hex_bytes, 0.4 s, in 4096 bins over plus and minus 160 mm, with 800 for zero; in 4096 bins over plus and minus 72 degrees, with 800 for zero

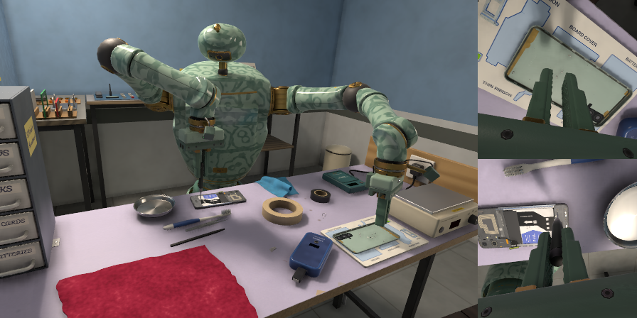R -88 309 732, -1 100 -1, -85 -1 -53, 11. L 372 366 619, 3 99 -10, -67 -6 -74, 12. Base. Camera 419, 2 34 94, 100 -5 0

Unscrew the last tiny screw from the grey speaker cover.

801804796800800800FFF800800800800800800E3B800800800
